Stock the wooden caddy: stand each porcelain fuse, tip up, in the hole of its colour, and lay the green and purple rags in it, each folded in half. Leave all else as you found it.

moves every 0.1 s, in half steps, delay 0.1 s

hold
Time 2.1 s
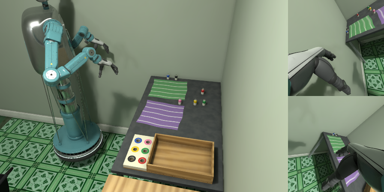C536 R429709610500600500592500539096t515488623i521606624m504606625e358676548 L404708691500600500408500461096t515512623i521394624m504394625e332701716

Le506498511
Le516494528
Le522492537
hold
hold
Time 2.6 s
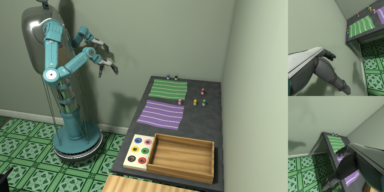C536 R429709610500600500592500539096t515488623i521606624m504606625e358676548 L404708692500600500408500461096t515512623i521394624m504394625e335700720

hold
B501499499
B504497495
B509492488
B515487480
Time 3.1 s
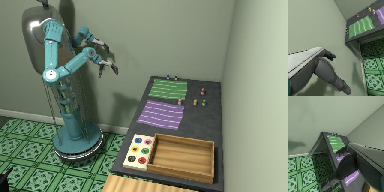C536 R429709608500600500593500538096t515488623i521606624m504606625e358676548 L406707690500600500407500462096t515512623i521394624m504394625e336700721

B521481472
B526476464
B530472458
B534468452
B538463446
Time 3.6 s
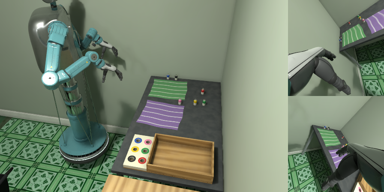C536 R439709588500600500597500525096t515488623i521606624m504606625e360676539 L426708673500600500403500475096t515512623i521394624m504394625e359700713

B541460441
B544457437
B547455434
B548453432
B549452430
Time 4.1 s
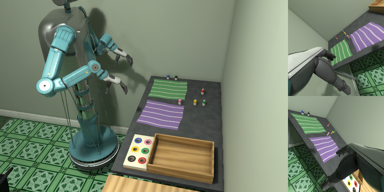C536 R449709549500600500600500502096t515488623i521606624m504606625e360676520 L457708634500600500400500498096t515512623i521394624m504394625e399700690

B550451429
B550451428
B549451429
B548453431
B546455434
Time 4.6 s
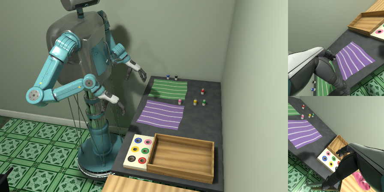C536 R449709502500600500597500475096t515488623i521606624m504606625e356676499 L479708582500600500403500526096t515512623i521394624m504394625e439700651

B544457438
B541460442
B538464447
B534468452
B529472458
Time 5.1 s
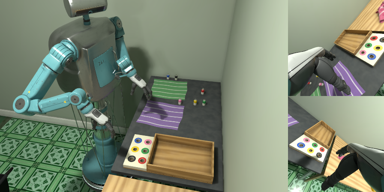C536 R439709464500600500589500454096t515488623i521606624m504606625e347676482 L487708535500600501412500547096t515512623i521394624m504394625e464700611

B525477465
B520482473
B515487480
B509492487
hold
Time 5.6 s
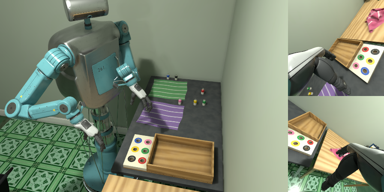C536 R431709447500600500583500444096t515488623i521606624m504606625e341676474 L486708512500600501417500556096t515512623i521394624m504394625e473700587

hold
hold
hold
hold
hold
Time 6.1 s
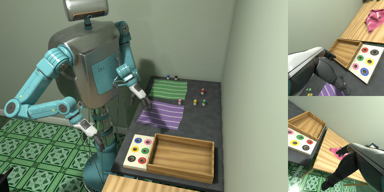C536 R431709447500600500583500444096t515488623i521606624m504606625e341676473 L486708512500600500418500557096t515512623i521394624m504394625e474700586

hold
hold
E508500
E532502
E565503
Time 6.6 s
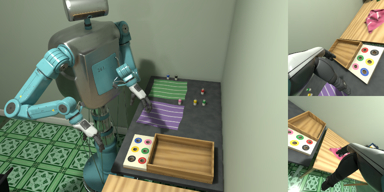C536 R431709447500600500583500444096t515488623i521606624m504606625e341676473 L486708512500600500418500557096t515512623i521394624m504394625e474700586

E596505
E614506
E616506
E599505
E567504
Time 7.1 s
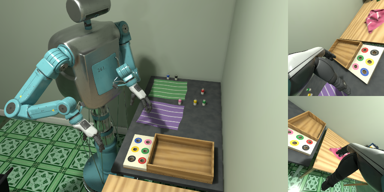C536 R431709447500600500583500444096t515488623i521606624m504606625e341676473 L486708512500600500418500557096t515512623i521394624m504394625e474700586

hold
hold
hold
hold
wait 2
R505500498500498500500 L512502512500498500500
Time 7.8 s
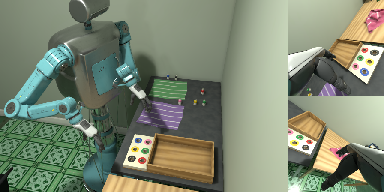C536 R431709447500600500583500444096t515488623i521606624m504606625e341676473 L486708512500600500418500557096t515512623i521394624m504394625e474700586

R512502492500496500500 L527506525500496500500
R523502488500494500500 L547510547500492500500
R530502484500490500500 L564514565500490500500
R536504482500488500500 L574516578500488500500
R537504479500488500500 L574516583500488500500
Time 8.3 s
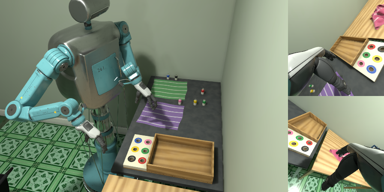C536 R435710444500600500585500448096t515488623i521606624m504606625e344676469 L495709521500600500415500552096t515512623i521394624m504394625e477701595

R539504478500488500500 L571516586500486500500e522496584
R539504478499488498500 L570518587500486500500
R539504478499488498500 L568518588502486499500
R537504479500488500500 L565518591502486499500
R537504479500488500500 L561518593500486500500
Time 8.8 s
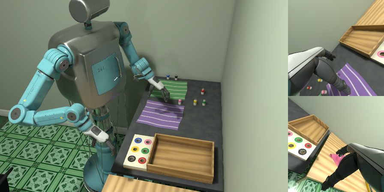C536 R445711439500600500590500457096t515488623i521606624m504606625e353676460 L514714543500600500409500542096t515512623i521394624m504394625e481700617

R539504478500488500500 L559518594500486500500
R539504478499488498500 L558518597500486500500e496468589
R539504480499486498500t500502501i500498501m500497500 L555516598502486499500t500498501i500502501m500503500
R539504480500486500500t500508501i500492501m500492500 L551516600502486499500t500492501i500508501m500508500
R539504478500488500500t500511501i500489501m500488500 L547518600499486498500t500489501i500511501m500512500
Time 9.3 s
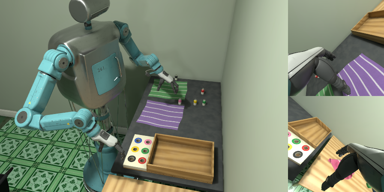C536 R455712433500600500595500468096t515488623i521605624m504606625e362676455 L530718568499600500405499530096t515512623i521395624m504394625e480693640

R539504478500488500500t500512500i500487500m500488500 L543518601499488498500t500488500i500513500m500512500
R539504478499488498500t500512500i500489500m500488500 L542518604500488500500t500488500i500511500m500512500
R539504478499488498500t500509501i500495501m500497500 L538518606502486499500t500488500i500511500m500512500
R539504478500488500500t500503500i500499500m500499500 L535518607502486499500t500486500i500512500m500512500
R539504478500488500500t500504500i500499500m500499500 L532518606500486500500t500487500i500511500m500512500
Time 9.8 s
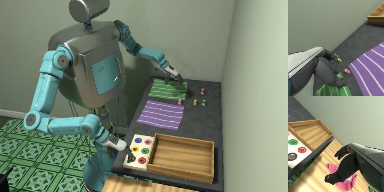C536 R465713427500600500598500479068t515506624i521588626m504589625e374677451 L542723595500600500402500519066t515494624i521413626m504413625e473683658

R537504479500488500500t501515499i500490500m500494500 L530516607500486500500t500498500i500501500m500501500
R537504479500488500500t499500500i500500499m500498500 L525516609502486499500t500488499i500508499m500504499e468468532
R537504479500488500500t500496500i500501500m500499500 L523518610502486499500t500499500i500504500m500504500e471470528
R539504478499488498500 L520518609502486499500t500497500m500505500e473474523
R539504480499488498500i500501500 L516518609500488500500t500498500i500502500m500501500
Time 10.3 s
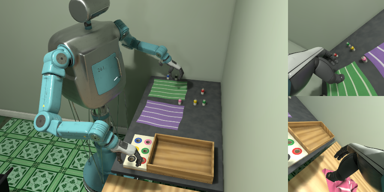C536 R475715422499600500600501491061t515510625i521586625m504587625e386677449 L549728624500600500400500506040t515479624i521426625m504423625e465674667

R537504479500488500500t500499500 L512518611500488500500t501485497i500509498m500503499
R535504480500488500500 L512518611502486499500t500498500i500502500m500501500
R535504480498490501500 L511516609502486499500t500504501i500498501
R534504483498490501500 L511516603500488500500i500495501
R527502486499492498500 L509512579499492498500
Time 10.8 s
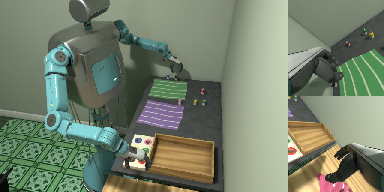C536 R485716416500600500600500501065t515507625i521587625m504587625e400674448 L553732653500600500400500495033t515476624i521429625m504426625e460669672

R516500491499494498500 L505506550502494499500
R506500495 L502502523502496499500
hold
hold
L500500500
